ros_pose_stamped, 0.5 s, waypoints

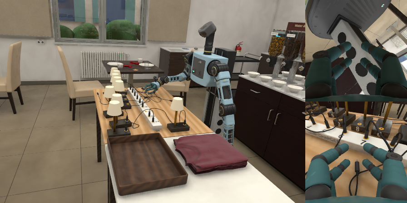R 462 -211 866, 84 44 -32, 46 -89 0, 26, tips 18 -21 131, 19 21 131, -19 21 131, -19 -21 131. L -26 224 473, -10 -77 -63, 66 -53 53, 17, tips 19 17 131, 19 -17 131, -19 -16 131, -19 17 131. Base. Camera 966 1540 1465, -29 -89 -36, -96 28 7
right_pose: {position: {x: 0.4618, y: -0.2109, z: 0.8657}, orientation: {x: -0.789, y: -0.192, z: -0.567, w: 0.138}}
right_gripper: {position: 0.0257}
right_thumb: {thumb_x: 0.0184, thumb_y: -0.0210, thumb_z: 0.1310}
right_index: {index_x: 0.0186, index_y: 0.0209, index_z: 0.1310}
right_middle: {middle_x: -0.0186, middle_y: 0.0208, middle_z: 0.1311}
right_ring: {ring_x: -0.0186, ring_y: -0.0206, ring_z: 0.1310}
left_pose: {position: {x: -0.0264, y: 0.2236, z: 0.4727}, orientation: {x: 0.852, y: 0.303, z: -0.194, w: 0.381}}
left_gripper: {position: 0.0172}
left_thumb: {thumb_x: 0.0186, thumb_y: 0.0168, thumb_z: 0.1312}
left_index: {index_x: 0.0186, index_y: -0.0166, index_z: 0.1311}
left_middle: {middle_x: -0.0186, middle_y: -0.0164, middle_z: 0.1310}
left_ring: {ring_x: -0.0186, ring_y: 0.0167, ring_z: 0.1311}
base: {forward: 0.0000, left: 0.0000, turn_left: 0.000}

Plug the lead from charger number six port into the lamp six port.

right_pose: {position: {x: 0.4633, y: -0.2112, z: 0.8614}, orientation: {x: -0.791, y: -0.190, z: -0.565, w: 0.135}}
right_gripper: {position: 0.0255}
right_thumb: {thumb_x: 0.0184, thumb_y: -0.0211, thumb_z: 0.1311}
right_index: {index_x: 0.0186, index_y: 0.0212, index_z: 0.1311}
right_middle: {middle_x: -0.0186, middle_y: 0.0206, middle_z: 0.1307}
right_ring: {ring_x: -0.0186, ring_y: -0.0208, ring_z: 0.1311}
left_pose: {position: {x: -0.0264, y: 0.2233, z: 0.4728}, orientation: {x: 0.852, y: 0.303, z: -0.194, w: 0.381}}
left_gripper: {position: 0.0176}
left_thumb: {thumb_x: 0.0186, thumb_y: 0.0164, thumb_z: 0.1307}
left_index: {index_x: 0.0186, index_y: -0.0172, index_z: 0.1306}
left_middle: {middle_x: -0.0186, middle_y: -0.0168, middle_z: 0.1311}
left_ring: {ring_x: -0.0186, ring_y: 0.0165, ring_z: 0.1311}
base: {forward: 0.0002, left: 0.0001, turn_left: 0.000}
